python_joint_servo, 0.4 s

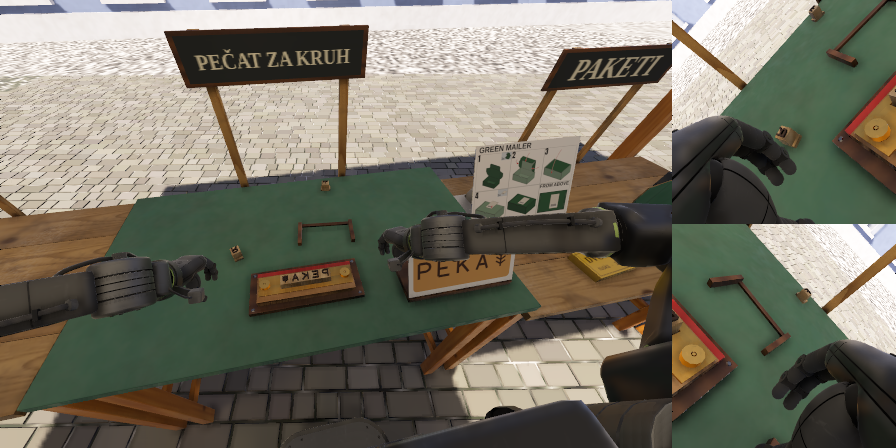R joints 95 67 -114 135 40 -60 76, 438 -204 137, 0 0 -100, 99 14 0, 36, tips 12 15 104, 20 63 105, 6 63 105, -8 34 55, -18 33 50. L joints 105 65 -125 134 40 -56 78, 441 208 138, 0 0 -100, -99 16 0, 36, tips 13 -15 105, 20 -64 105, 5 -64 105, -8 -34 55, -18 -33 50. Torso joints 799. Base. Camera 132 -15 609, 68 -13 -73, -19 -98 0
right.servo_j([1.650, 1.163, -1.993, 2.348, 0.694, -1.052, 1.324])
right.gripper.move(0.036)
right.move_thumb(0.012, 0.015, 0.104)
right.move_index(0.020, 0.063, 0.105)
right.move_middle(0.006, 0.063, 0.105)
right.move_ring(-0.008, 0.034, 0.055)
right.move_little(-0.018, 0.033, 0.050)
left.servo_j([1.827, 1.134, -2.189, 2.334, 0.698, -0.978, 1.362])
left.gripper.move(0.036)
left.move_thumb(0.013, -0.015, 0.105)
left.move_index(0.020, -0.064, 0.105)
left.move_middle(0.005, -0.064, 0.105)
left.move_ring(-0.008, -0.034, 0.055)
left.move_little(-0.018, -0.033, 0.050)
torso.move(0.799)
base.move(0.000, 0.000, 0.000)

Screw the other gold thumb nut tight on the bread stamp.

right.servo_j([1.650, 1.164, -1.993, 2.345, 0.696, -1.051, 1.321])
right.move_middle(0.005, 0.064, 0.105)
right.move_little(-0.018, 0.032, 0.049)
left.servo_j([1.825, 1.130, -2.186, 2.336, 0.696, -0.982, 1.369])
left.move_little(-0.018, -0.033, 0.049)
